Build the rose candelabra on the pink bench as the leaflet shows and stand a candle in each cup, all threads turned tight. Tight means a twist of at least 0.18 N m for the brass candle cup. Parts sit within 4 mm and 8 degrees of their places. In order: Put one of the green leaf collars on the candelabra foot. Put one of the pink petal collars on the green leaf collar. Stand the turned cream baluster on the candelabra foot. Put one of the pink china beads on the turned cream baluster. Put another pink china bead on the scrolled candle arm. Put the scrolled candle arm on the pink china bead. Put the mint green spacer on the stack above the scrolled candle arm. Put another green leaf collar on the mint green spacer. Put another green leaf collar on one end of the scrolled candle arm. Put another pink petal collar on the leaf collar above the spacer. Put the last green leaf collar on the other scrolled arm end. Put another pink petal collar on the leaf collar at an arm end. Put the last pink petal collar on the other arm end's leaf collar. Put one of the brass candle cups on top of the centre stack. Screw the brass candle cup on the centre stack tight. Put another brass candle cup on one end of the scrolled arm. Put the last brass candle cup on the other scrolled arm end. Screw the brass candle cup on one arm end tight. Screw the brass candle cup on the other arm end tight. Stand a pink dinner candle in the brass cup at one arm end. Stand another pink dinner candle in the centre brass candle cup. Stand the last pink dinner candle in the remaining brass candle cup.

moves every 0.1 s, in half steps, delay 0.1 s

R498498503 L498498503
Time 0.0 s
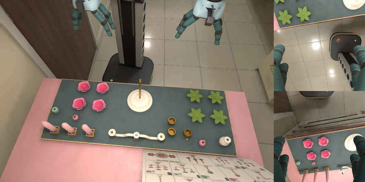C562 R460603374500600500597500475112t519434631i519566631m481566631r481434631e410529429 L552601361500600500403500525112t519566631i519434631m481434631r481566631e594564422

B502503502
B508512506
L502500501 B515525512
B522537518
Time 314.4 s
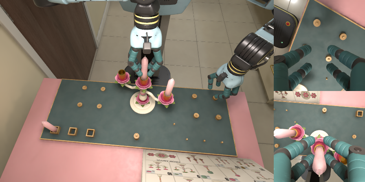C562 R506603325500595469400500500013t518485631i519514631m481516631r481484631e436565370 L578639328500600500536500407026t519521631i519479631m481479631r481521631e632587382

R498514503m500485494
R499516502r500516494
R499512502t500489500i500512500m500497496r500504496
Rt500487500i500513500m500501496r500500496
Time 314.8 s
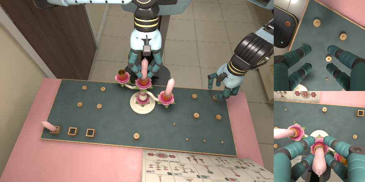C562 R506605325500595469400500500016t518484632i519516631m481516631r481484631e435566370 L578639328500600500536500407026t519521631i519479631m481479631r481521631e632587382

R498502503m500503496r500498496
Rm500504498r500496498
Rm500505500r500495500
Rm500507502r500492502
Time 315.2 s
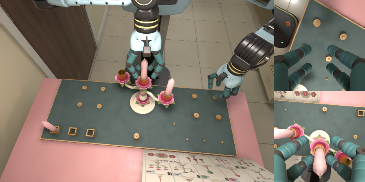C562 R506605325500595469400500500038t518473632i519527631m481520628r481481628e435566370 L578639328500600500536500407026t519521631i519479631m481479631r481521631e632587382

R498496513m500507503r500492503
R497490532
R499484555
R498476574m500502501
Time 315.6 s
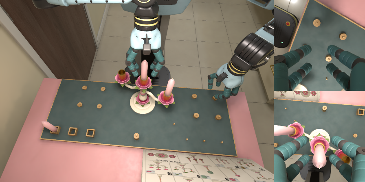C562 R506604329500595469400500500039t518472632i519527631m481526631r481474631e434565370 L578639327500600500536500407026t519521631i519479631m481479631r481521631e632587382

R482480580500496500500t500501500i500499500m500500501
R456492579500488500500
R423514556502478501500
R394532524503470499500
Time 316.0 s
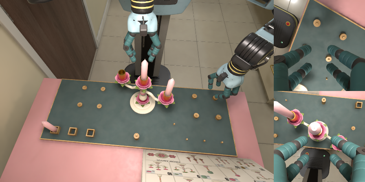C562 R501603341502595468400500494037t518473632i519527631m481527631r481473631e426565374 L578639328500600500536500407026t519521631i519479631m481479631r481521631e632587382

R378544487503466499500
R375546456502466501500
R379546437502466501500
R383544427501468503500
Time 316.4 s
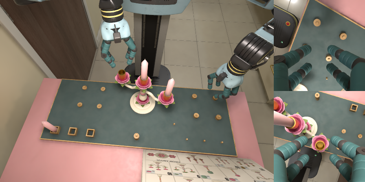C562 R481610336509595470403501475037t518473632i519527631m481526632r481473631e409574385 L578639328500600500536500407026t519521631i519479631m481479631r481521631e632587382

R384544425499468502500
R382544424499468502500
R382544424499468502500
R382544424499468502500e484514523
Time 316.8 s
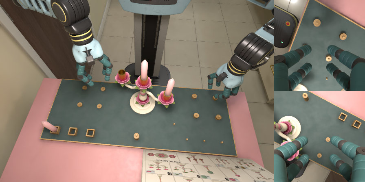C562 R462617323514595473410501457037t518473632i519527631m481526632r481473631e402579393 L578639328500600500536500407026t519521631i519479631m481479631r481521631e632587382

R384544425499468502500
R382544424497468501500
R384544425497468501500
R385544424497468501500
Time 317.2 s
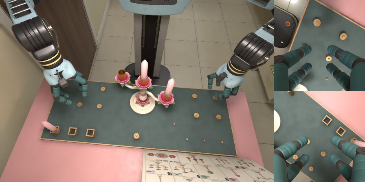C562 R442625311519595476420501440037t518473632i519527631m481526632r481473631e401582394 L578639328500600500536500407026t519521631i519479631m481479631r481521631e632587382

R387542425497470501500
R390540427499470502500
R405536437499474502500
R427528450499480502500
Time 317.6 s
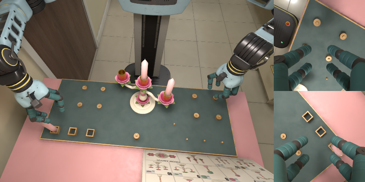C562 R424632298523595480432501427037t518473632i519527631m481526632r481473631e407584386 L577639328500600500536500407026t519521631i519479631m481479631r481521631e632587382

R454518468497488501500
R477508484496494502500
hold
hold
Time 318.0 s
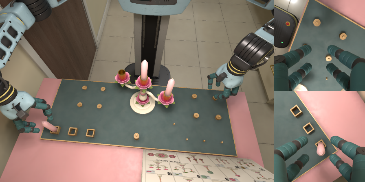C562 R417635294524595480436500423037t518473632i519527631m481526632r481473631e412585382 L578639328500600500536500407026t519521631i519479631m481479631r481521631e632587382

hold
hold
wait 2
R503496502
hold
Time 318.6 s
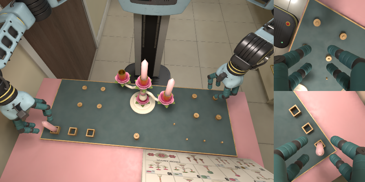C562 R418635294524595480436500423037t518473632i519527631m481526632r481473631e412585382 L578639328500600500536500407026t519521631i519479631m481479631r481521631e632587382

hold
hold
hold
R502516504
R501536503
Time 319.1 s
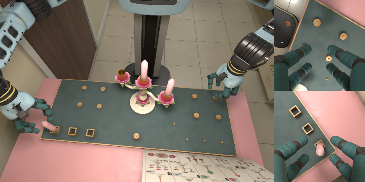C562 R418635294524595480436500423037t518473632i519527631m481526632r481473631e412585382 L578639328500600500536500407026t519521631i519479631m481479631r481521631e632587382

R501558503
R499570502
R502568501
R501558503500500500500
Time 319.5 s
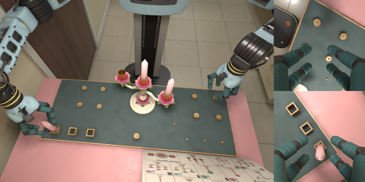C562 R418644294524595480436500423037t518473632i519527631m481526632r481473631e413589381 L578639328500600500536500407026t519521631i519479631m481479631r481521631e632587382

R501542503
R501530503
R501518503
R501508503
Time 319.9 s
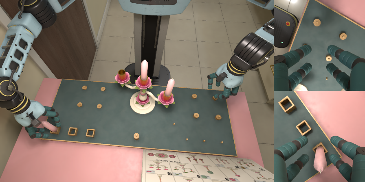C562 R418652294524595480436500423037t518473632i519527631m481526632r481473631e414592381 L578639328500600500536500407026t519521631i519479631m481479631r481521631e632587382

hold
Rt500507500i500494500m500493500r500506500
Rt500512500i500488500m500488500r500512500
Rt500509500m500492500
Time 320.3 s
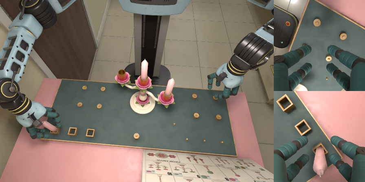C562 R418652294524595480436500423032t518476632i519524631m481524632r481475631e414592381 L578639328500600500536500407026t519521631i519479631m481479631r481521631e632587382

Rt500504499i500494499m500493498r500506499
Rt500503500i500496500m500496500r500504500
Rt500504499i500496499m500494498r500504499
Rt500507498i500492497m500490497r500509497
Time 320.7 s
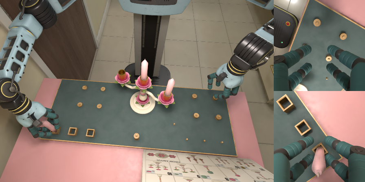C562 R418652294524595480436500423015t518484631i519515631m481517631r481483631e414592381 L578639328500600500536500407026t519521631i519479631m481479631r481521631e632587382

Rt500508496i500489495m500486494r500513495
Rt500499501i500502501m500498500r500503500
R501492503t500496502r500503500
R501484503i500507503
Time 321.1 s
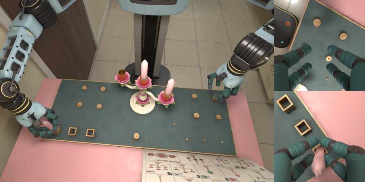C562 R418652294524595480436500423004t518489630i519509629m481516631r481483631e414592381 L578639328500600500536500407026t519521631i519479631m481479631r481521631e632587382

R501472503m500497499r500504499
R501462503m500496499r500505499
R501458503
R501460503m500495499r500505499
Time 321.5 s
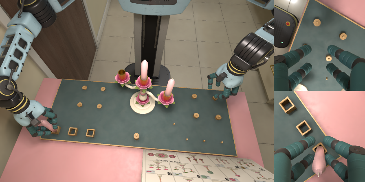C562 R418648294524595480436500423012t518486631i519514631m481517632r481483632e413590381 L578639328500600500536500407026t519521631i519479631m481479631r481521631e632587382

R501472503r500505499
R501484503m500494498r500506498
hold
Rm500493498
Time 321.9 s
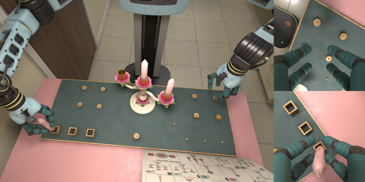C562 R418644294524595480436500423012t518486631i519514631m481517632r481484632e413589381 L578639328500600500536500407026t519521631i519479631m481479631r481521631e632587382

Rr500507498
Rm500493497
R509492511500502500500m500492497
R524484521500510500500r500507497
R545470538500518500500m500492497r500508497
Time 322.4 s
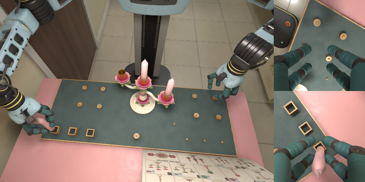C562 R418643294524595480435500424012t518486631i519514631m481516632r481484632e411588383 L578639328500600500536500407026t519521631i519479631m481479631r481521631e632587382

R565458557500528500500m500491497
R581450570501534498500
R590444578501538498500r500509497
R594442579501540498500
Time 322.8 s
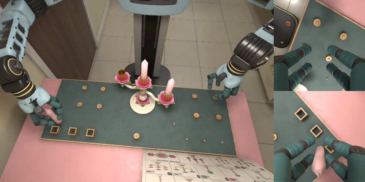C562 R429636302520595476424499435013t518486631i519514631m481516631r481484632e403586392 L578639328500600500536500407026t519521631i519479631m481479631r481521631e632587382

R596440580501540498500m500490497
R596442580502540497500e484476520
R596440580502540497500r500510496e493474510
R596440580502542497500m500490496e500474500
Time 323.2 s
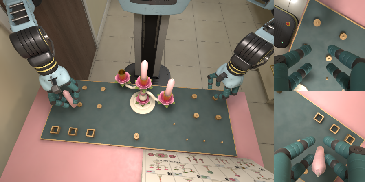C562 R446625317514595471410500457013t518486631i519514631m481516632r481484632e399582398 L578639328500600500536500407026t519521631i519479631m481479631r481521631e632586382

R596440580501542498500m500489496e508474488
R597440578501540498500r500510496
R595442577503540499500r500511496
R597444578503540499500
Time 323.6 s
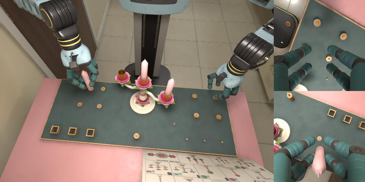C562 R460617328508595469403501477013t518486631i519514631m481516631r481484631e401578395 L578639328500600500536500407026t519521631i519479631m481479631r481521631e632586382

R597448581503542499500m500488496
R596454580501542498500
R594464579501542498500m500488495r500512496
R582474568501536498500
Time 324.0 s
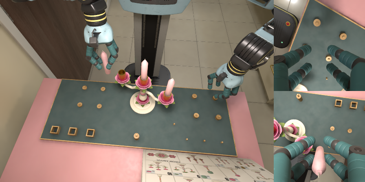C562 R476609341501595468400501501013t518486631i519514631m481516632r481484631e408572387 L578639328500600500536500407026t519521631i519479631m481479631r481521631e632586382

R567484555501528498500m500487495
R543492537500518500500e538476473
R523496520502510501500r500513495
R508498510
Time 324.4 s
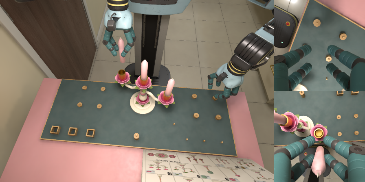C562 R487606349496595469401501517013t518486631i519514631m481516631r481484631e415568381 L578639328500600500536500407026t519521631i519479631m481479631r481521631e632587382

Rm500487495r500514495
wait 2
Rm500486495r500514495
hold
R497500501r500515495
hold
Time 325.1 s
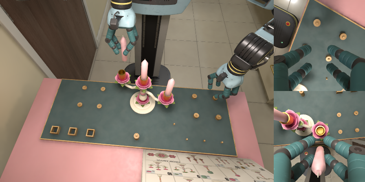C562 R487606350495595469401501517013t518486631i519514631m481516631r481484631e416567381 L578639328500600500536500407026t519521631i519479631m481479631r481521631e632587382

Rr500515494
Rm500485494r500515494
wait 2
R496500488m500484494r500516494
R491502470
